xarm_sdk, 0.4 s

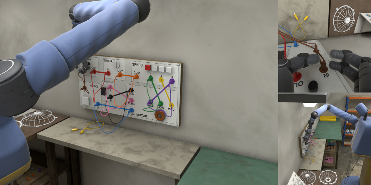R 803 180 1172, 22 34 -91, 2 94 35, 22, tips 0 -23 158, 15 22 160, -15 21 160. Base. Camera -398 -933 1526, 83 48 -29, 50 -87 -1
arm.set_servo_cartesian([803.4, 179.7, 1172.1, 158.9, 11.3, 174.6])
arm.set_gripper_position(122)
arm.move_thumb(0.0, -23.0, 158.5)
arm.move_index(15.2, 21.5, 159.9)
arm.move_middle(-15.2, 21.2, 160.2)
base.move(0.0, 0.0, 0.0)

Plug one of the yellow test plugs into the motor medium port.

arm.set_servo_cartesian([730.2, 178.9, 1173.2, 166.1, 8.8, 184.3])
arm.set_gripper_position(113)
arm.move_thumb(0.0, -22.8, 158.3)
arm.move_index(15.2, 21.4, 160.0)
arm.move_middle(-15.2, 21.2, 160.3)
base.move(-0.1, 0.0, 0.0)
